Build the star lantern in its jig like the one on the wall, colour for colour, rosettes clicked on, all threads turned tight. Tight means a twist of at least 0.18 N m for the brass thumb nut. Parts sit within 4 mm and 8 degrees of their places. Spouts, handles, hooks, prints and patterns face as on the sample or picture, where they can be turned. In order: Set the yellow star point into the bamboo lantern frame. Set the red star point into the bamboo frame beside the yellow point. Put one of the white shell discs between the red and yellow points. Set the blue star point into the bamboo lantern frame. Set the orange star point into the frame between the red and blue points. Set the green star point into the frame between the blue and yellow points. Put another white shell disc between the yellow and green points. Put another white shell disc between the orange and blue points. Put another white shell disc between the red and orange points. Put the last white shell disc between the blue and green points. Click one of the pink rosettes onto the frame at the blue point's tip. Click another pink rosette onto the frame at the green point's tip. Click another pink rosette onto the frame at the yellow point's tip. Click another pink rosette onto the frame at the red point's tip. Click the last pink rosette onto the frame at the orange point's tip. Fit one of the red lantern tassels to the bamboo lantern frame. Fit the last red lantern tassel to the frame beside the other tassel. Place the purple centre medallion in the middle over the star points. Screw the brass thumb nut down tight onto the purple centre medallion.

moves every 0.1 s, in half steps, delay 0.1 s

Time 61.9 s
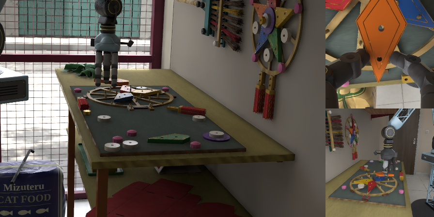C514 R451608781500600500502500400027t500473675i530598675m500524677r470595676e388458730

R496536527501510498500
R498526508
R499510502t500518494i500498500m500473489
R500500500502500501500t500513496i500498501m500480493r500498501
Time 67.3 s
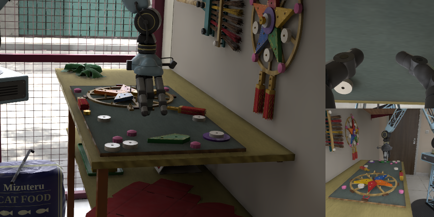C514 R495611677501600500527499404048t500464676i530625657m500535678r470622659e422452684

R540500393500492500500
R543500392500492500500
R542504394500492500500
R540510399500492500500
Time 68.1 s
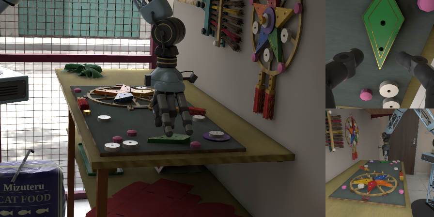C514 R509615643500600501535500406048t500464676i530625657m500535678r470622659e436459669

hold
hold
hold
R499512502
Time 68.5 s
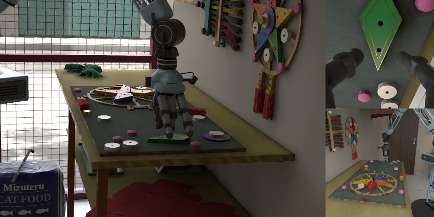C514 R509615643501600500535500406048t500464676i530625657m500535678r470622659e436459669

R499524502
R502532501
R502528501
R500524500
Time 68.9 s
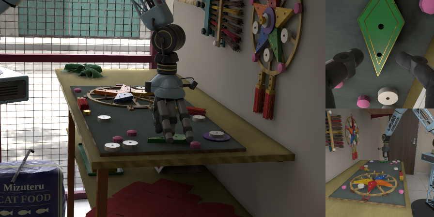C514 R509620643500600500535500406048t500464676i530625657m500535678r470622659e440462669

R498518499
hold
R500502500
hold
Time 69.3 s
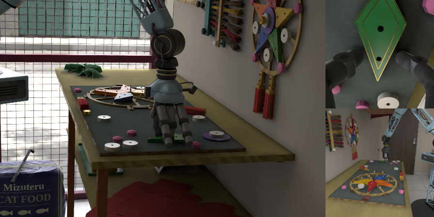C514 R509623643501600500535500406048t500464676i530625657m500535678r470622659e441463668

Rt500501500m500499500r500502498
Rt500505500m500495500
Rt500508500m500492500
Rt500511500m500489500
Rt500505500m500497500
Rt500509498i500497502m500488497r500501499
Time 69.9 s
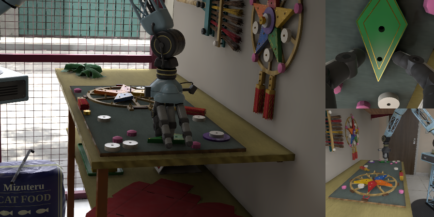C514 R509623644500600500535500406034t500469676i530625657m500527678r470621660e441463668

Rt500517494i500494505m500477491r500498502
Rt500523492i500493506m500469487r500494505
R500498500i500492506m500472488r500492506
R500480500i500492506r500491506
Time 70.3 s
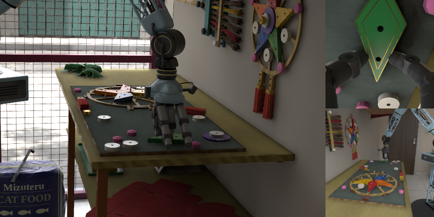C514 R509623643500600500535500406028t500472675i530619662m500523677r470618663e441463668

R500456504500498500500t500518494i500492506m500475490r500493505
R498434523500486500500t500512496i500492505m500483494r500492505
R494426546500474500500t500509498i500492505m500488497r500492505
R494442566500466500500i500492505m500486496
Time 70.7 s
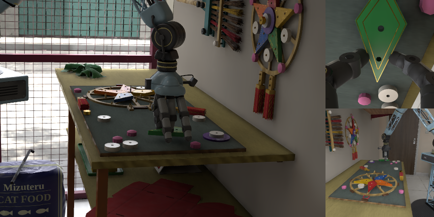C514 R508613646501600500541500409028t500472675i530609669m500524677r470608670e433457670

R493466576500462500500t500512497i500492505m500482494r500494503
R491488582499460502500t500514495i500492505m500479492
R492496584499460502500t500516494i500495503m500476490r500496502
R492498584500460500500t500518494m500473489r500496502
